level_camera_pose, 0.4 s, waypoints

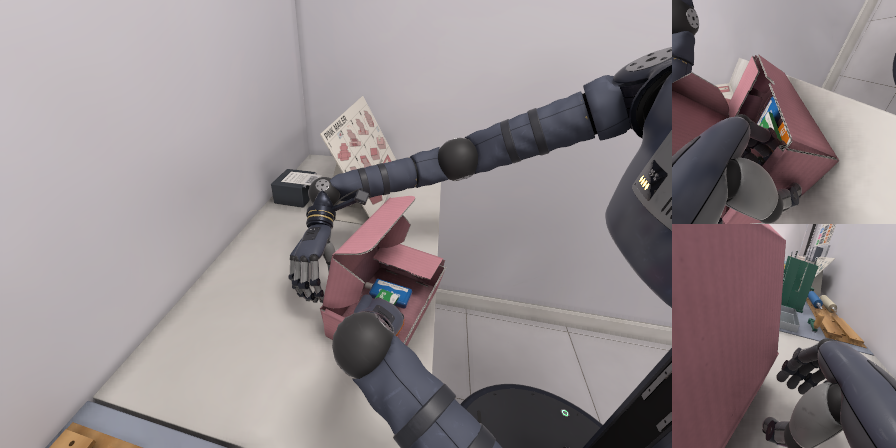R -40 488 475, 19 87 -45, -47 -32 -82, 42, tips 15 18 124, 22 75 125, 4 75 125, -12 75 122, -28 78 109. L 44 505 360, -24 93 27, -58 8 -81, 23, tips 16 -29 123, 21 -68 126, 4 -66 125, -12 -62 122, -28 -62 109. Base. Camera 543, -2 56 83, 100 4 0
R490622369519587455453468418042t500500500i500500500m500500500r500500500l500500500 L511626340476593527442508419023t500500500i500500500m500500500r500500500l500500500 B500500500

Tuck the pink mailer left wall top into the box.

R489622369520587454452468418042m501500500l500499500 L511627339475594524444506417008t500494499i500506499m500503500r500501500
